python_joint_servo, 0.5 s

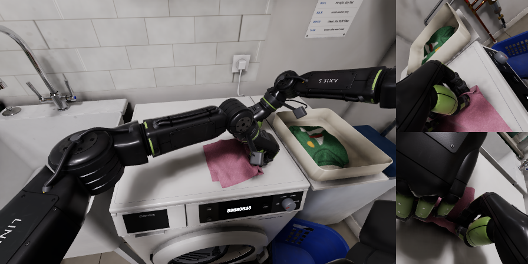R joints -55 121 35 87 -30 58 96, 464 -323 887, 0 0 -100, 15 99 0, 0, tips 16 43 122, 20 58 125, 4 58 124, -12 54 122, -28 56 109. L joints 87 -20 -90 66 91 -53 -15, 360 -308 889, 9 -2 -100, 14 99 0, 0, tips 15 -41 123, 21 -55 125, 4 -56 124, -12 -51 122, -28 -53 109. Torso joints 342. Base. Head -18 42. Camera 102 -30 1317, 71 -23 -67, -31 -95 0
right.servo_j([-0.957, 2.118, 0.611, 1.525, -0.522, 1.008, 1.675])
right.gripper.move(0.000)
right.move_thumb(0.016, 0.043, 0.122)
right.move_index(0.020, 0.058, 0.125)
right.move_middle(0.004, 0.058, 0.124)
right.move_ring(-0.012, 0.054, 0.122)
right.move_little(-0.028, 0.056, 0.109)
left.servo_j([1.523, -0.355, -1.564, 1.148, 1.585, -0.920, -0.267])
left.gripper.move(0.000)
left.move_thumb(0.015, -0.041, 0.123)
left.move_index(0.021, -0.055, 0.125)
left.move_middle(0.004, -0.056, 0.124)
left.move_ring(-0.012, -0.051, 0.122)
left.move_little(-0.028, -0.053, 0.109)
torso.move(0.342)
base.move(0.000, 0.000, 0.000)
head.move(-0.315, 0.732)

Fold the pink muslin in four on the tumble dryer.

right.servo_j([-0.966, 2.121, 0.578, 1.513, -0.496, 0.993, 1.628])
right.move_thumb(0.016, 0.051, 0.119)
right.move_index(0.020, 0.052, 0.123)
right.move_middle(0.004, 0.056, 0.124)
left.servo_j([1.502, -0.373, -1.579, 1.126, 1.569, -0.903, -0.272])
left.move_thumb(0.016, -0.050, 0.120)
left.move_index(0.021, -0.047, 0.122)
left.move_middle(0.004, -0.054, 0.123)
left.move_little(-0.028, -0.054, 0.109)
